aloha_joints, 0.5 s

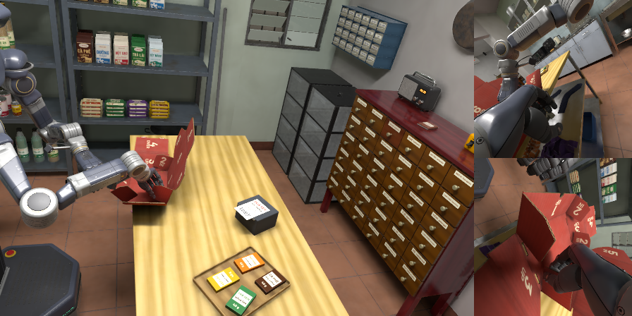R joints 45 66 -79 79 84 -61 -86, 588 -156 859, 53 -6 -85, -15 98 -16, 0, tips 23 39 124, 20 51 125, 5 45 122, -11 45 120, -27 49 110. L joints 41 23 -92 116 22 -54 3, 360 -104 858, 19 -32 -93, -48 79 -38, 30, tips 15 -25 124, 21 -69 125, 4 -69 125, -13 -69 122, -27 -72 109. Torso joints 530. Base. Camera 506 -1276 1727, 28 81 -51, 96 -24 15
[0.721, 0.401, -1.611, 2.022, 0.391, -0.935, 0.052, 0.31, 0.015, -0.025, 0.124, 0.021, -0.069, 0.125, 0.004, -0.069, 0.125, -0.013, -0.069, 0.122, -0.027, -0.072, 0.109, 0.784, 1.149, -1.374, 1.376, 1.467, -1.068, -1.496, 0.00, 0.023, 0.039, 0.124, 0.020, 0.051, 0.125, 0.005, 0.045, 0.122, -0.011, 0.045, 0.120, -0.027, 0.049, 0.110, 0.530, 0.000, 0.000, 0.000]

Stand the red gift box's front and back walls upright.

[0.647, 0.455, -1.535, 1.957, 0.458, -0.905, 0.029, 0.31, 0.015, -0.025, 0.124, 0.021, -0.069, 0.126, 0.004, -0.069, 0.125, -0.013, -0.069, 0.122, -0.027, -0.072, 0.109, 0.791, 1.144, -1.378, 1.381, 1.456, -1.058, -1.492, 0.00, 0.023, 0.062, 0.113, 0.019, 0.032, 0.115, 0.005, 0.042, 0.121, -0.011, 0.045, 0.120, -0.027, 0.050, 0.109, 0.530, 0.000, 0.000, 0.000]
